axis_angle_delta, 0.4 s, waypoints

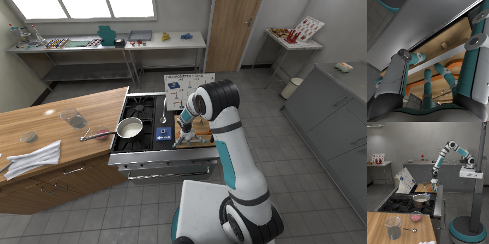R 501 224 64, 3 -14 -99, 98 21 0, 31, tips 0 -23 146, 113 -37 129, 14 20 146, -14 19 146, -112 -37 130. Base. Head 8 52. Camera 18 200 908, 61 8 -79, 14 -99 0

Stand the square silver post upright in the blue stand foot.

position: 0.1 -0.2 -0.9; rotation: 0.34 -0.93 0.16 0.2; gripper: 2.5; thumb: 0.0 0.0 0.1; index: 0.0 0.0 0.0; middle: -0.1 0.0 0.1; ring: 0.1 -0.1 0.1; little: 0.0 0.0 -0.1
base: 0.0 0.0 0.0
head: -0.2 0.0
